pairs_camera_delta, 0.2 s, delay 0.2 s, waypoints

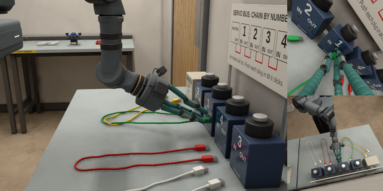R 173 61 896, 88 42 20, 46 -85 -24, 19. Base. Camera 1195, -1 -95 -31

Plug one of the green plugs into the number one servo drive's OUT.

position x=-4 y=+0 z=+0 rotation rx=+0.2 ry=+0.4 rz=-0.2 grip=+17 | base forward=+0 left=+0 turn_left=+0.0
